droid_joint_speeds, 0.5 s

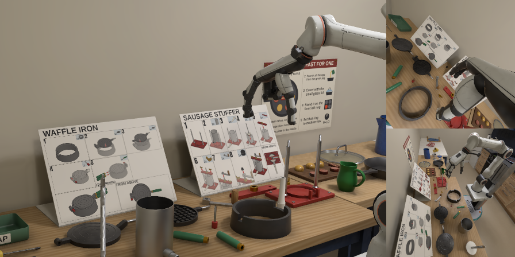R joints -3 -22 106 -11 71 -35, 488 72 340, 0 -1 -100, 96 28 -1, 125, tips 22 -7 176, 33 139 178, 9 140 178, -14 57 94, -30 55 84. Torso joints 445. Base. Camera -680 1251 691, 77 -59 -24, -60 -80 4

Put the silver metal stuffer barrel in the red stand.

[-0.55, 0.11, 0.04, -0.09, -0.21, 0.33, 0.08, 0.000, 0.000, 0.000, 0.000, 0.000, 0.000, 0.000, 0.000, 0.000, 0.000, 0.000, 0.000, 0.000, 0.000, 0.000, 0.000, 0.000, 0.000, 0.000]
